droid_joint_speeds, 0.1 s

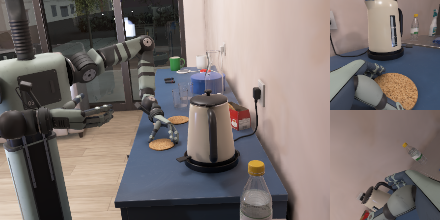R joints 118 37 37 90 -40 -15 39, 582 -37 1149, -20 97 15, 94 23 -24, 81, tips 13 -10 103, 18 89 104, 3 90 105, -11 90 102. L joints 149 72 -32 126 -41 14 -48, 421 310 875, 39 -64 -66, -91 -39 -15, 81, tips 14 12 103, 18 -88 105, 3 -90 106, -10 -91 101. Torso joints 711. Camera 1321 -443 1390, -72 62 -32, 67 73 -8

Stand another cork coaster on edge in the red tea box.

[0.00, 0.00, 0.00, 0.00, 0.00, 0.00, 0.00, 0.00, 0.000, 0.000, 0.000, 0.000, 0.000, 0.000, 0.000, 0.000, 0.000, 0.000, 0.000, 0.000, -0.91, 0.91, 1.86, 0.08, 1.32, 0.50, -0.29, 0.00, -0.003, -0.010, 0.000, 0.000, 0.000, 0.000, 0.000, 0.000, 0.000, 0.000, 0.000, 0.000, 0.000]
